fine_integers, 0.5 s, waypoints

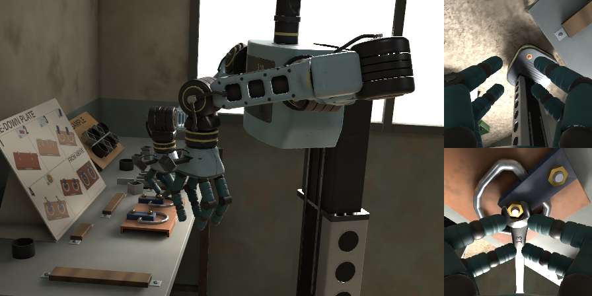R 298 -174 33, -9 -6 -99, 45 -89 1, 18, tips 19 -18 108, 19 17 108, -19 11 109, -19 -9 109. L 340 336 171, 0 1 -100, 47 -88 -1, 33, tips 19 25 131, 19 -25 131, -19 -25 131, -19 25 131. Base. Camera 591 1291 546, -28 -93 -24, -96 28 4
29773,-17441,3297,30167,7234,-1530,1828,1861,-1798,10778,1857,1650,10756,-1857,1131,10870,-1857,-942,10862,34018,33603,17082,-30378,-7601,41,3308,1882,2478,13114,1857,-2451,13140,-1857,-2492,13092,-1857,2455,13119,0,0,0

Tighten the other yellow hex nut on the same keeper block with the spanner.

29888,-17583,3359,29879,8238,-1522,366,1860,-758,10064,1857,274,9756,-1857,-500,9365,-1857,625,9367,34039,33631,17067,-30383,-7604,42,3330,1882,2435,13114,1857,-2457,13135,-1857,-2556,13081,-1857,2473,13073,6,17,4
